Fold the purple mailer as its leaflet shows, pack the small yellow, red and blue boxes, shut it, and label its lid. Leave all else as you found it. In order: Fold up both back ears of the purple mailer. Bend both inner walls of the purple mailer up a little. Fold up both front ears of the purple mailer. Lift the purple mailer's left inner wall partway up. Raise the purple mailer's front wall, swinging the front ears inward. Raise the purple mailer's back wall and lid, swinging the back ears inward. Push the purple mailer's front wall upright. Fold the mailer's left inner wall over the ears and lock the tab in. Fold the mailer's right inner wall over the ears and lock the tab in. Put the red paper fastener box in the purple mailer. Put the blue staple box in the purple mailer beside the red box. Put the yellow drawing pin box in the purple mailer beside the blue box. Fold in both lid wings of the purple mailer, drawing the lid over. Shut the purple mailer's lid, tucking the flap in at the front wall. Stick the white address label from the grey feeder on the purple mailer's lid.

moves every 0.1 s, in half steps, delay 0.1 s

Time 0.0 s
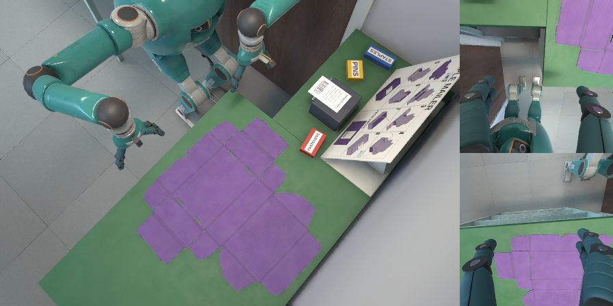C571 R428751343500600500570500572126t500425646i512574647m488574647e369719379 L508755405500600500430500429126t500575645i512426647m488426647e554709463

hold
B500499500
B500497500
B501493500
B501489499
B501486499
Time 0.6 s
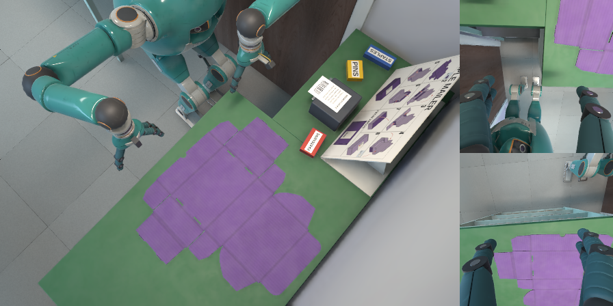C571 R427750342500600500570500572126t500425646i512574647m488574647e367719377 L507755404500600500430500429126t500575645i512426647m488426647e552709461

B501483499
B502480499
B502477499
B502474499
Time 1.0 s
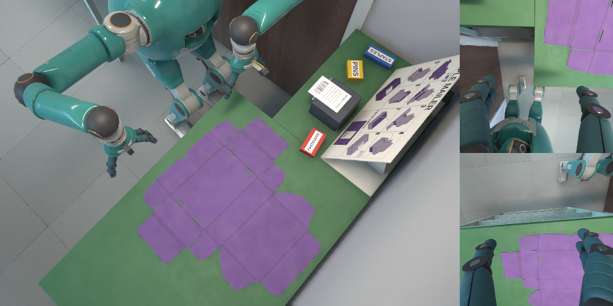C571 R421751336500600500570500572126t500425646i512574647m488574647e361719370 L501755397500600500430500429126t500575645i512426647m488426647e546709454

B502472499
B502470499
B503467498
B503465498
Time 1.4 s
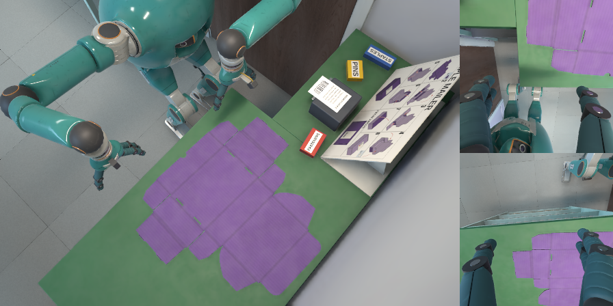C571 R412751326500600500570500571126t500425646i512574647m488574647e352719361 L493755387500600500429500429126t500575645i512426647m488426647e538709443

B503464498
B503463498
B503463498
B503462498
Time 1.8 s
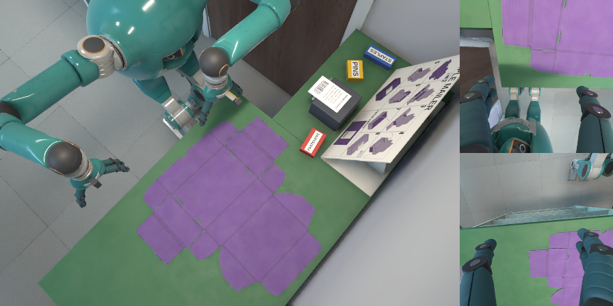C571 R403751315500600500570500571126t500425646i512574647m488574647e344719352 L483755376500600500429500430126t500575645i512426647m488426647e530709434

B503461498
B503461499
B503462499
B503463498
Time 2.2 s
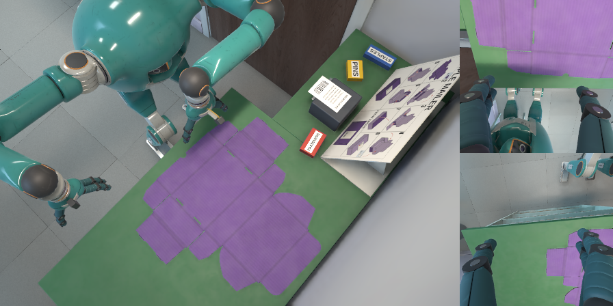C571 R389751301500600500571500571126t500425646i512574647m488574647e329719336 L470755361500600500429500430126t500575645i512426647m488426647e516709417

B503463498
B503465498
B503467498
B502469498
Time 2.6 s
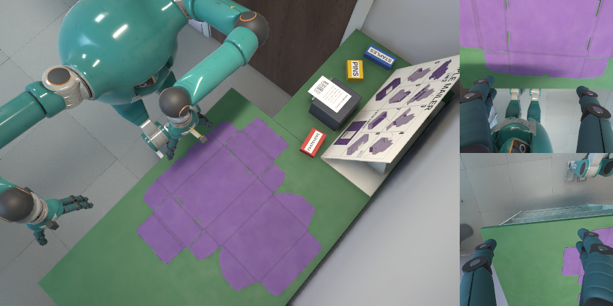C571 R379751290500600500571500570126t500425646i512574647m488574647e321719327 L461755350500600500428500430126t500575645i512426647m488426647e508709407

B502470499
B502472499
B502475499
B502479499
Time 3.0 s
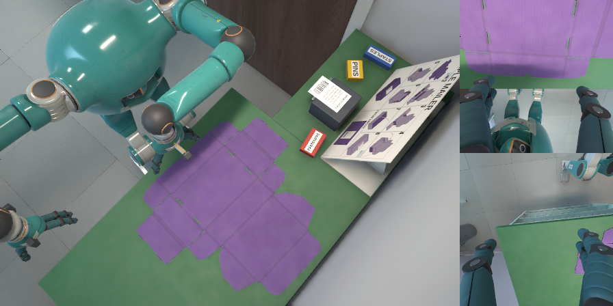C571 R369751279500600500572500570126t500425646i512574647m488574647e310719315 L451755338500600500428500431126t500575645i512426647m488426647e497709394

B502482499
B501484499
B501487499
B501491500
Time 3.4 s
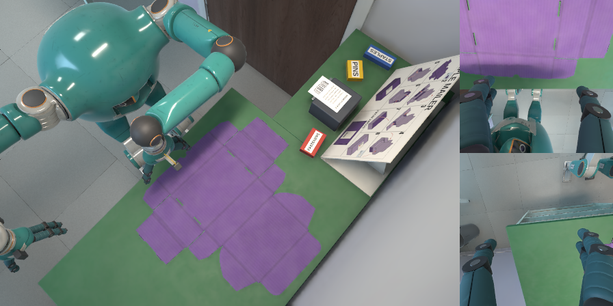C571 R363751273500600500572500570126t500425646i512574647m488574647e305719310 L445755332500600500428500431126t500575645i512426647m488426647e492709389

B501495500
hold
hold
hold
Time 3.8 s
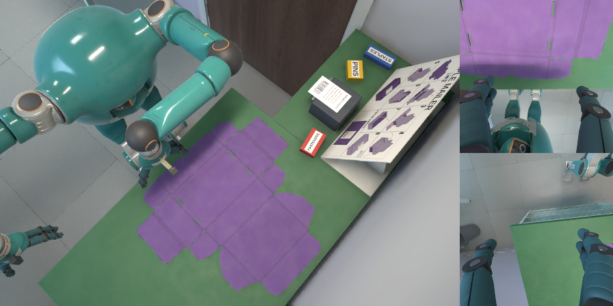C571 R362751272500600500572500570126t500425646i512574647m488574647e304719309 L444755331500600500428500431126t500575645i512426647m488426647e492709388

hold
hold
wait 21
R498500500500498498500
R496500499500496498500
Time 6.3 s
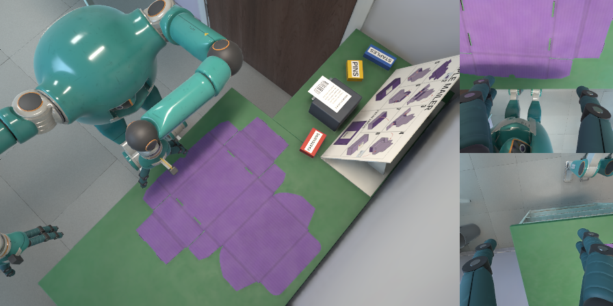C571 R362751272500600500572500570126t500425646i512574647m488574647e304719309 L444755331500600500428500431126t500575645i512426647m488426647e492709388

R496502497500496498500
R496502497500496498500e498510498
R496502497501496496500
R496502497503494496500
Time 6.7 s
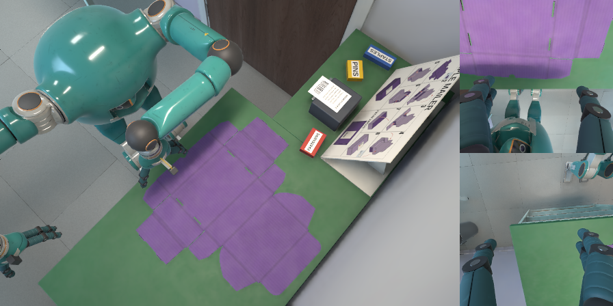C571 R362751271502600501569498572126t500425646i512574647m488574647e303721310 L444755331500600500428500431126t500575645i512426647m488426647e492709388

R494502497503494496500e496508501
R494504497501492494500
R494504497501492494500e494512501
R494504497503492494500
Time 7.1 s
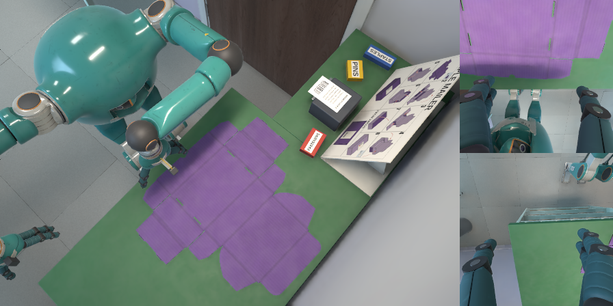C571 R360752271506600503565494576126t500425646i512574647m488574647e302723310 L444755331500600500428500431126t500575645i512426647m488426647e492709388

R495506495503490494500e494518499
R495508495501488492500
R497508495501488492500e494520499
R497510495503488492500e497524495
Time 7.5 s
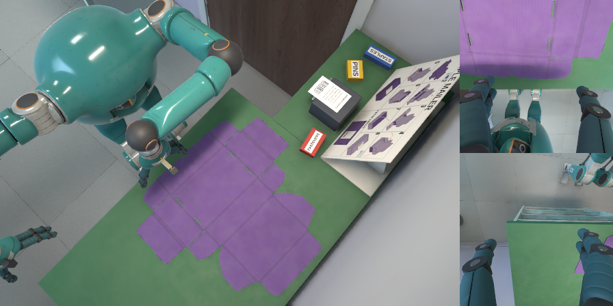C571 R359753270511599505558489581126t500425646i512574647m488574647e300726310 L444755331500600500428500431126t500575645i512426647m488426647e492709388

R499510494504486490500e499524494
R501512494502486488500e496522497
R503514494502486488500e496524497
R505514495502484488500e501526492
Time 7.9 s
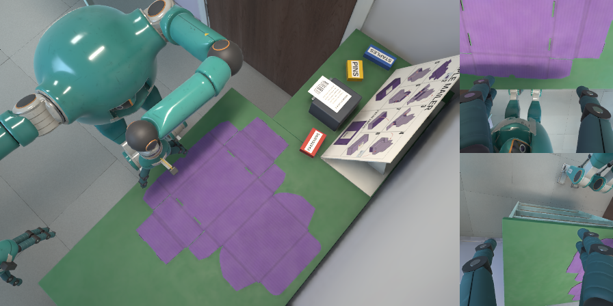C571 R360756269519598509547483586126t500425646i512574647m488574647e300732309 L444755331500600500428500431126t500575645i512426647m488426647e492709388

R507516495502482488500e501528492
R509518493502480488500e506528489
R513518494502480486500e508528487
R517516495502478486500e508526489
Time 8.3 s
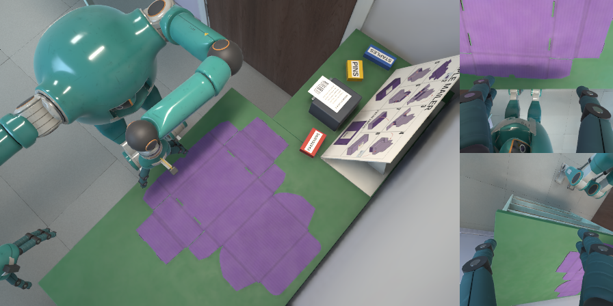C571 R362759268525596514534478591126t500425646i512574647m488574647e300736308 L444755331500600500428500431126t500575645i512426647m488426647e492709388

R521516496502478486500e510528488
R525518494503476484500e513532486
R527518495501476484500e515530484
R531516495501474484500e520528481
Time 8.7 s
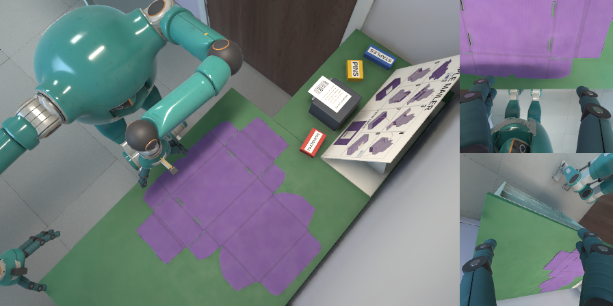C571 R368764267534592521512473596126t500425646i512574647m488574647e304744304 L444755331500600500428500431126t500575645i512426647m488426647e492709388

R537514496501472484500e524528480 Le500502500
R541512499499472484500e528526478
R545510500499472484500e528524480
R547510500499472484500e535522476
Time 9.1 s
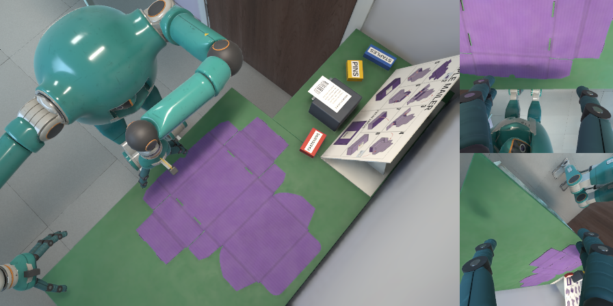C571 R377766267539587529488473596126t500425646i512574647m488574647e310749299 L444755331500600500428500431126t500575645i512426647m488426647e492709388

R551506501497470483500e537518476
R554504503495468483500e539516476
R556498504495468483500e541512477
R558496506495468485500e543508477
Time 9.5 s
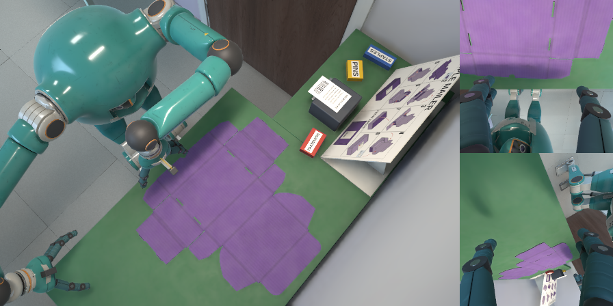C571 R389767267542583537462479590126t500425646i512574647m488574647e318753294 L444755331500600500428500431126t500575645i512426647m488426647e492709388

R557494508495468485500e545504477
R559490510493468484500e544500479
R559486510492468486500e546494480
R557484512492468486500e546488480
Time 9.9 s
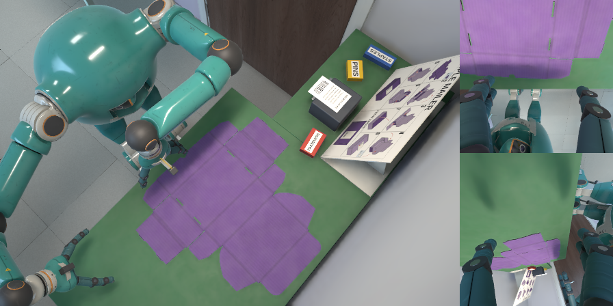C571 R402765270541580543439488579126t500425646i512574647m488574647e329752289 L444755331500600500428500431126t500575645i512426647m488426647e492709388

R556480514490468486500e546484482
R554478514490470488500e547486484
R554478515488470488500e545480485
R554480515488470488500e545480487
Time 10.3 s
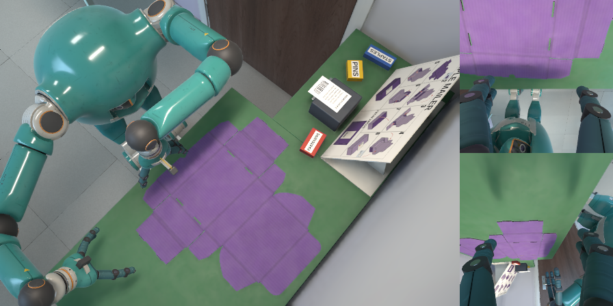C571 R414761273537580547421500562126t500425646i512574647m488574647e339749285 L444755331500600500428500431126t500575645i512426647m488426647e492709388

R554480514488468488500e549476488
R557486510488466488500e550474490
R559492508486466487500e550474492
R563496509484464487500e556476493
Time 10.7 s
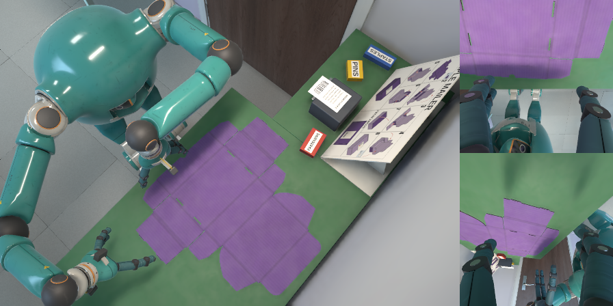C571 R425757275533581548410512542126t500425646i512574647m488574647e348745283 L444755331500600500428500431126t500575645i512426647m488426647e492709388

R564502507482464489500e558476496
R566506505480462488500e561476498
R566508503479462490500e567478501
R564510503479462492500e564472505
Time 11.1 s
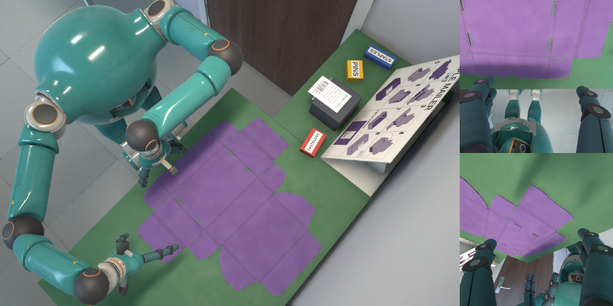C571 R439758277527585545404524512126t500425646i512574647m488574647e361739282 L444755331500600500428500431126t500575645i512426647m488426647e492709388

R559508502479462492500e557468508
R553506501477462494500e553472511
R549504500477466494500e551472513 Le500500500
R547502500476468496500e548468514
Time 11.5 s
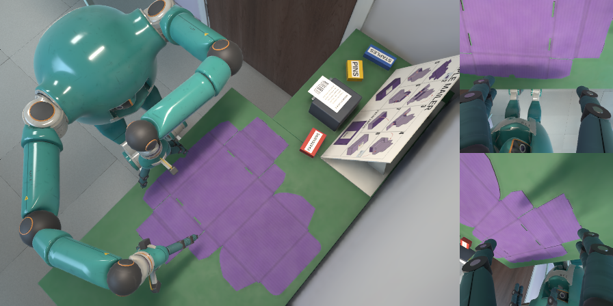C571 R451760277519591537406528480126t500425646i512574647m488574647e375733284 L444755331500600500428500431126t500575645i512426647m488426647e492709388

R541498499478468498500e544470518
R535494498478470498500e538470517
R531492495480474499500e538470517
R527490495482478501500e533474518
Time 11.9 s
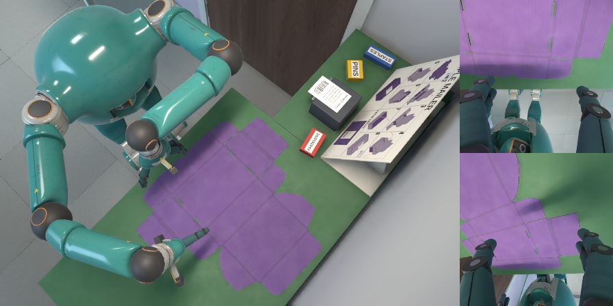C571 R461759276513596524415523452126t500425646i512574647m488574647e387725289 L444755331500600500428500431126t500575645i512426647m488426647e492709388

R523490496482480501500e528480515
R519488495484480501500e522480516
R515490495486484502500e516478515
R513490496488486500500e514482511
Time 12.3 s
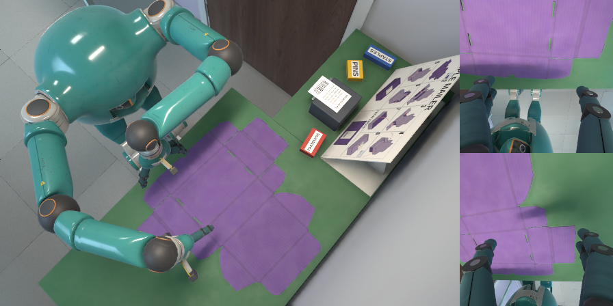C571 R464757275509598515422516439126t500425646i512574647m488574647e391721291 L444755331500600500428500431126t500575645i512426647m488426647e492709388

R511490496490488500500e512486510
R509492495492492501500
R507494497494494501500
R502496498
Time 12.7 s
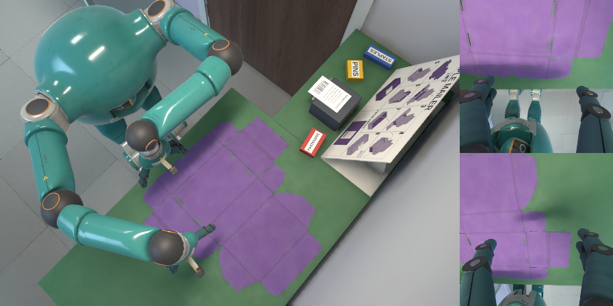C571 R467755274508599508428511432126t500425646i512574647m488574647e395718294 L444755331500600500428500431126t500575645i512426647m488426647e492709388

hold
hold
R500504500t500501500i500499500m500499500 L512502500t500498500i500502500m500502500
R500508500t500505502i500496501m500496501 L526504500500502502500t500495502i500504502m500504502
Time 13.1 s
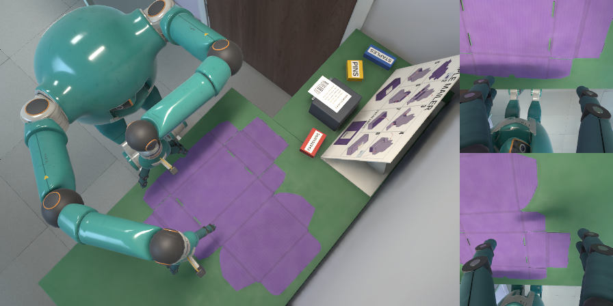C571 R467755274508599508428511431126t500425646i512574647m488574647e395718294 L444755331500600500428500431126t500575645i512426647m488426647e492709388

R500512500t500503500i500497500m500497500 L540506503497502504500t500497500i500503500m500503500
R500514500500500502500t500507503i500495502m500495502 L550504503495502505500t500493503i500505502m500505502
R500514500t500517504i500487504m500487504 L555504501497502506500t500483504i500513503m500513503
R500514500t500502499i500497499m500497499 L554504503497502504500t500498499i500503499m500503499
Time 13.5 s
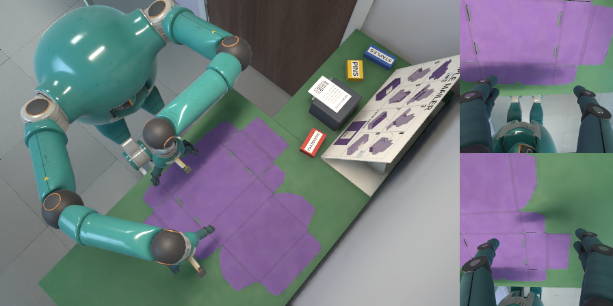C571 R467758274507599507428510431117t500433648i512567649m488567649e395719294 L455756331496600498427496432117t500566648i512433649m488433649e499712393

R498514500500498500500i500500498m500500498 L552504503497500504500i500500498m500500498
R498516500t500494496i500503497m500503497 L553506501497500504500t500506496i500497497m500497497
R500516500t500500498i500499498m500499498 L555506501497500504500t500500498i500501498m500501498
R500514500t500504499i500497499m500497499 L554504503498500502500t500496499i500504499m500504499
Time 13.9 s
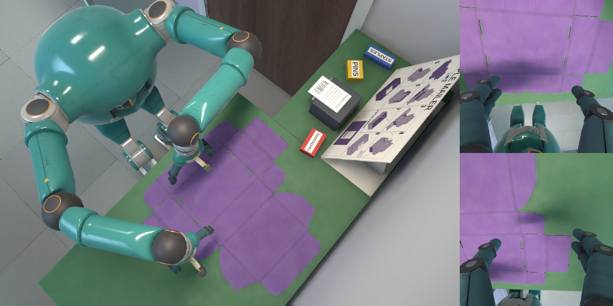C571 R467761274507600507429510431116t500433646i512566647m488566647e394720293 L465757331494600496427493433116t500567646i512434647m488434647e504714397

R500514500t500506500i500496500m500496500 L552504503498500502500t500494500i500505500m500505500
R500514502t500505500i500495500m500495500 L553506501498500502500t500495500i500506500m500506500
R500516500500500502500i500495500m500495500 L553506501498500502500i500506500m500506500
R500516500t500506500i500495500m500495500 L552504503498502502500t500494500i500506500m500506500
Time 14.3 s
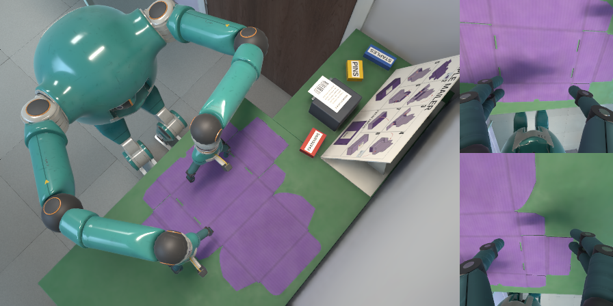C571 R467765274506600507428509431103t500439646i512560647m488560647e393722292 L479758332492599494427490433102t500561645i512441646m488441646e510717404

R500516500t500502500i500495500m500495500 L554504503498500502500t500498500i500505500m500505500
R500514500t500505500i500495500m500495500 L553504501498500502500t500494500i500506500m500506500
R500514500t500501500i500495500m500495500 L553504501498500502500t500497501i500505501m500505501
R500514500t500506500i500495500m500495500 L552506503t500487501i500512501m500512501
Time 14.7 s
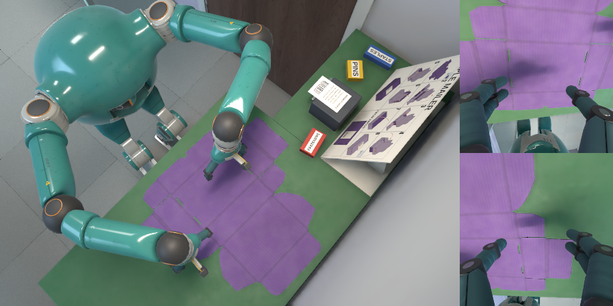C571 R467768274506600507429509431093t500444646i512554646m488554646e393724291 L490759332490599492426488433091t500556646i512448646m488448646e513720408

R500514500t500502500i500494500m500494500 L552504503498500500500t500498500i500504500m500504500
R500514500t500506500i500494500m500494500 L553504501t500495500i500504500m500504500
R500514500t500507500i500494500m500494500 L553506501498498500500t500500499i500503500m500503500
R500516500t500505500i500495500m500495500 L553506501t500488499i500511499m500511499
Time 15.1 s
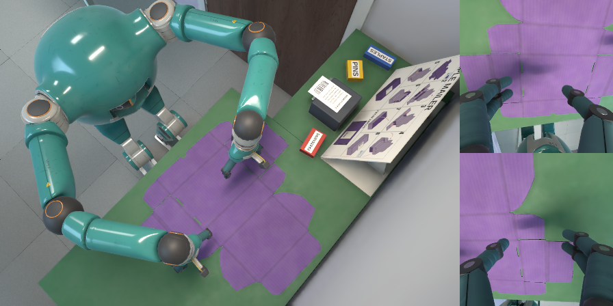C571 R467771274506600507428509431082t500449646i512548646m488548646e392725291 L502760333490599491427487433079t500550646i512454647m488454647e515721410

R500516500t500499500 L552506503t500497499i500504498m500504498
R500514500t500505499i500495496m500495496 L552508503t500497499i500504494m500504494
R500514500t500507498i500496500m500496500 L553510501t500498495i500500495m500500495
R500516500t500512500i500491500m500491500 L551512501t500492499i500502500m500502500
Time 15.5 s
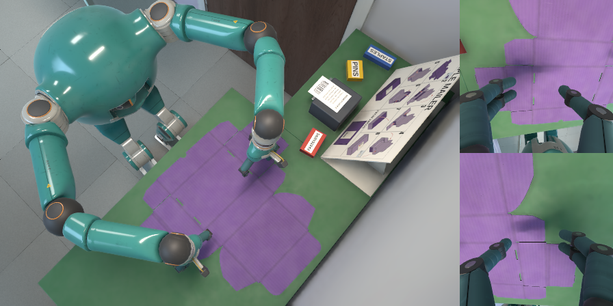C571 R467774274506600507428509431073t500452645i512542645m488542645e392726290 L512762333490599491427486433067t500545645i512461643m488461643e516722411

R500516500t500501501i500497496m500497496 L549516500t500481496i500510500m500510500
R500514500t500503493i500497493m500497493 L546520502500498498500t500497495i500504493m500504493
R500514500500500498500t500501493i500500493m500500493 L542526501t500501493i500501493m500501493
R500514500t500504492i500498493m500498493 L538534501t500505494i500498494m500498494e502508500
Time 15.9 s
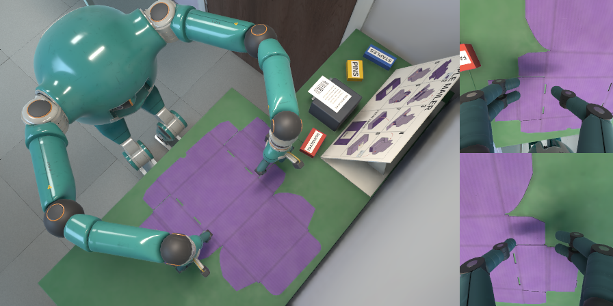C571 R467778274506600507429510431060t500460640i512537639m488537639e391728290 L524766333491599491428487432051t500535639i512467638m488467638e516725411

R500514500t500503494i500497493m500497493 L528542501502500498500t500501495i500501493m500501493
R500514500t500505493i500496493m500496493 L520544501t500497494i500503494m500503494
R500516500t500508492i500496495m500496495 L512550500t500494494i500504496m500504496
R500514500t500507495i500495498m500495498 L506550499502498498500t500498496i500504498m500504498
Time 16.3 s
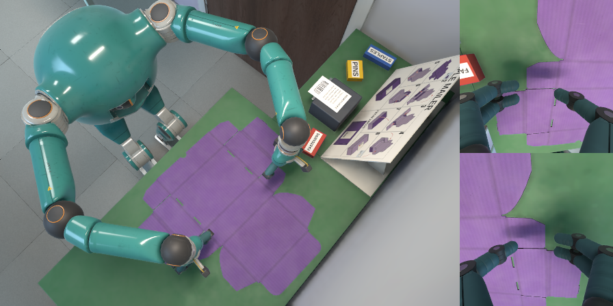C571 R467781274507600507428510431049t500466632i512532631m488532631e391730289 L529776333491599492427488432048t500533631i512468631m488468631e517729411

R500512500t500502501i500499500m500499500 L502540500t500499498
R500508500t500504503i500493498m500493498 L500526500t500499500
Rt500500499i500498500m500498500 L500512500t500498500
Rt500501498 L500504500t500500501i500501500m500501500
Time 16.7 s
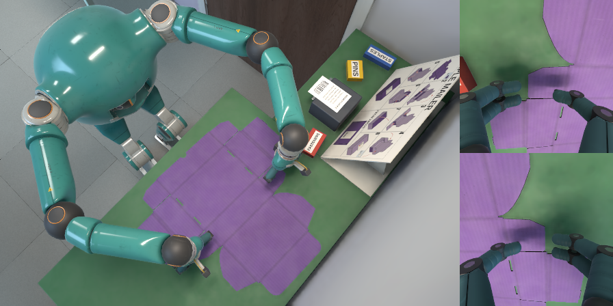C571 R467783274507600507428510431040t500471632i512527630m488527630e391731289 L529782333492599493428489432043t500531630i512471630m488471630e517732410

R500500500t500500498 Lt500498500
hold
hold
R500516502498500498500 L496518501
R499532504 L491534503
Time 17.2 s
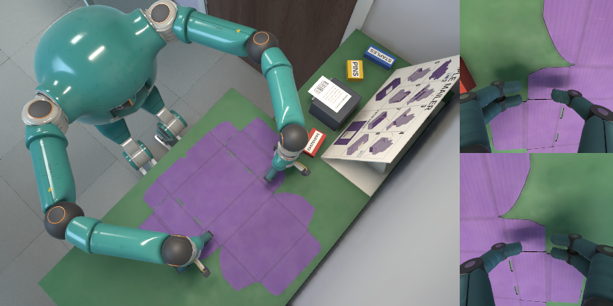C571 R467784274507599507429510431040t500471630i512528631m488528631e390731289 L529784334492599493428489432041t500530630i512472630m488472630e518732411

R501530504 L494534501
R504520503 L496520497500500498500
R507510505 L493510495
R509506508 L490506490
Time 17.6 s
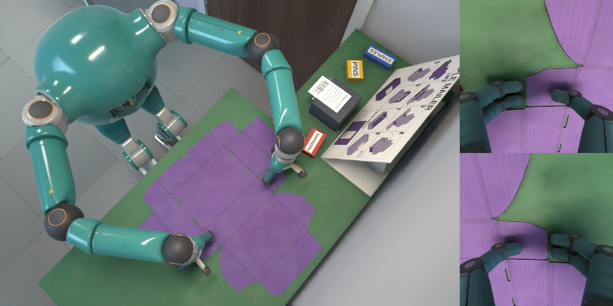C571 R467788275508600506429510431040t500471630i512528631m488528630e390733288 L527789333493600493428490431040t500530630i512472630m488472630e518734411

R508506510 L492506490i500500501
R509504508e506496503 L493504493
R507496505e506494503 L495498495m500500501
R505488505502500498500i500499500e500490502 L495488495500500502500i500500501m500500501
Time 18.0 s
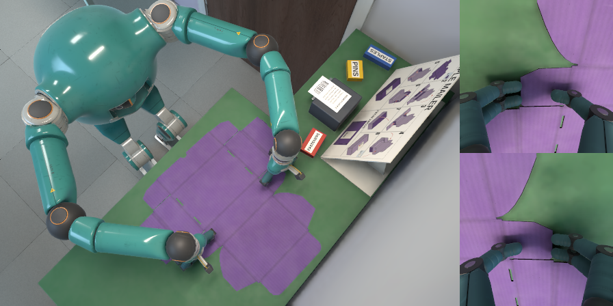C571 R469788276507600506429510431042t500471630i512530631m488530631e391732289 L526788332493600493428491431041t500529630i512471631m488471630e517734410

R505476505505500497500 L493476493497500506500
R507464507507500493500i500499499m500499499 L492462490493500507500t500499500
R510456510512500488500t500504498i500496498m500496498 L490456490488500512500t500496499i500505498m500504498
R514452515518500481500t500505498i500495498m500495498 L484452485482500519500m500505498
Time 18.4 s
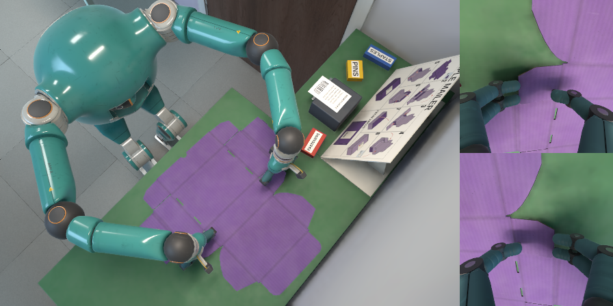C571 R469783277511599510429515431044t500471630i512531631m488531631e391731289 L525783331490599490429486432043t500529630i512469632m488469632e517733410

R521454522523500475500t500504499 L477456480477500525500
R528460527525498474500t500501500 L470462473475502526500
R533472532524498476500 L465474468477502525500
R537488535522500479500 L462488463480500523500
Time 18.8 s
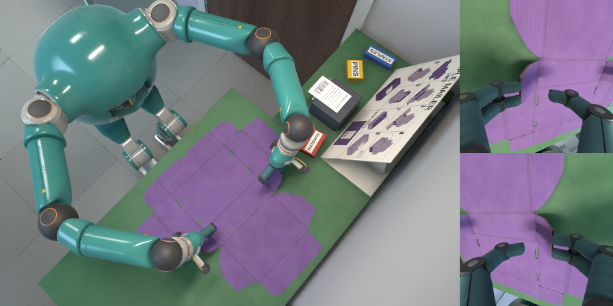C571 R475771282529592527434540436035t500475628i512527628m488527628e387730288 L520771326472592473433461436036t500526629i512473628m488473628e519732413

R538508537517500485500t500501500 L460508461485500518500t500499499m500502501
R540524539510500492500t500502499i500500502m500500502 L460526461490502510500t500498499i500500502m500500502
R540538539507500497500t500503499i500501503m500501503 L460538461t500497499i500499503m500499503
R539536535t500502500m500500502 L464538463t500498500
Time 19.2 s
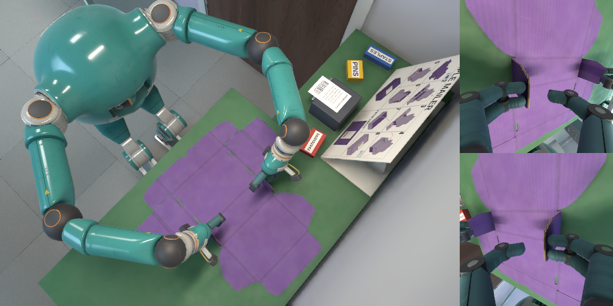C571 R482773289535587534437549439031t500476628i512524629m488524628e389733288 L513773319465587467437451440031t500524628i512476629m488477628e518735412

R533530532 L467530470i500501501m500501501
R526536527t500501500i500498500m500498500 L472536475t500498501i500502501m500501501
R518538515t500502500i500498500 L483538483t500498500m500502500
R509536508t500503500i500497500m500497500 L491536492t500497500i500503500m500503500
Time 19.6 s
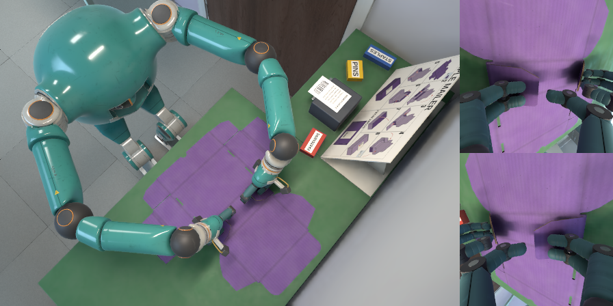C571 R488782295536587535437550440028t500478628i512523629m488523629e394738290 L506782313464587466437451440027t500522628i512478630m488478629e516740406

R504522503m500497500 L496522497t500497499i500503499
Rt500503499i500497500m500497500 Lt500497499i500503499m500503499
Rt500503499i500497500m500497500 L498508498500500502500t500497499i500503500m500503500
Rt500504499i500496500m500496500 L498508498t500497499i500503500m500504500
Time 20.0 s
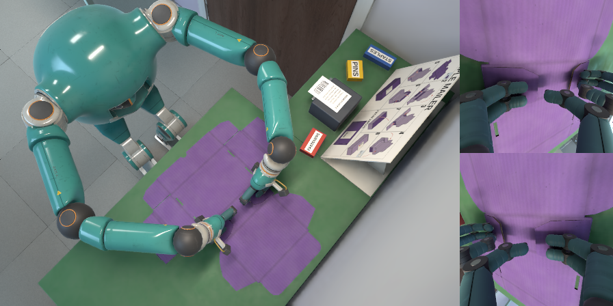C571 R489784296536587534437549440022t500481628i512520629m488520629e395739290 L506784313465587466437451440021t500518627i512481629m488480629e516741406

Rt500504499i500496499m500496499 Lt500496499i500503500m500504500
Rt500504499i500496499m500496499 Lt500496499i500504499m500504499
R500494500t500504499i500496499m500496499 L500496500i500503500m500503500
R496470497m500496500 L502474502t500498500i500503500m500503500
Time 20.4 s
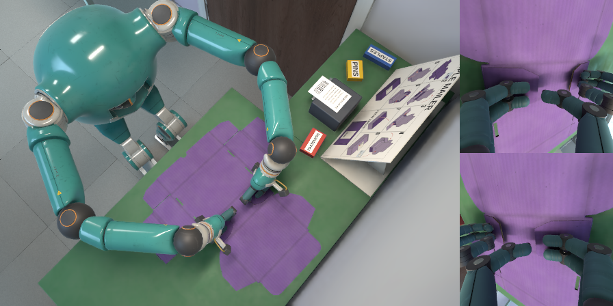C571 R489783296536587534437549440013t500486627i512516628m488516628e395739290 L506784313464587466437451440013t500514626i512484628m488484628e516741406

R491440492i500498500m500498500 L507442509
R482416489t500498501i500501501m500501501 L511414516500500500500t500502501i500499501m500499501
R464418486495500503500t500492502i500506502m500506502 L516416535505500497500t500507503i500495502m500495502
R436444481490500508500t500491503i500507502m500507502 L522442563510500492500t500509503i500493502m500493502
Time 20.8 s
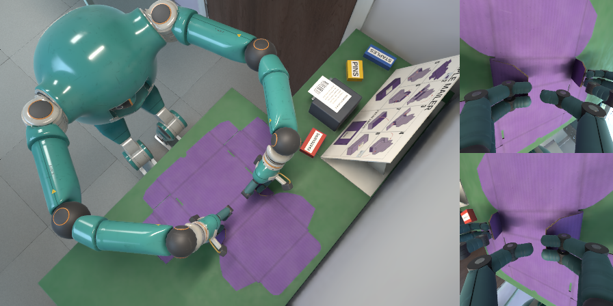C571 R484768293535588533437548439014t500485627i512516629m488516629e392731289 L508768317465588467437452439014t500516627i512484629m488484629e516733408

R414474481490500512500t500491502i500507502m500507502e434470482 L524474585512500488500t500508502i500493501m500493501
R402498481487498514500e424476483 L524498596513500486500m500495501e529478578
R400512481487498516500t500496501i500504501m500504501 L523512599515500486500t500504500i500496500m500496500
R400516481487500516500 L521514599515500486500
